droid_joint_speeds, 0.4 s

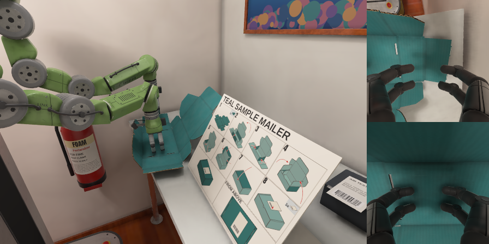R joints -36 8 42 40 32 -106 -11, 476 86 2, 4 0 -100, 15 99 1, 49, tips 19 -32 131, 18 33 131, -18 32 131, -18 -32 132. L joints 10 -2 49 59 37 -129 -66, 523 318 84, 2 16 -99, 16 97 17, 46, tips 18 30 131, 18 -33 132, -18 -33 132, -18 29 131. Torso joints 731. Base. Camera 339 -719 490, 28 86 -42, 94 -34 -7

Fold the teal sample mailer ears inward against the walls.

[0.00, 0.00, 0.00, 0.00, 0.00, 0.00, 0.00, 0.55, 0.000, 0.000, 0.000, 0.000, 0.000, 0.000, 0.000, 0.000, 0.000, 0.000, 0.000, 0.000, 0.28, 0.16, 0.18, -0.37, 0.72, -0.30, 0.06, 0.61, -0.002, 0.004, 0.001, 0.000, 0.000, 0.000, 0.000, 0.000, 0.000, 0.000, 0.003, 0.001, 0.000, 0.000, 0.000, 0.000]
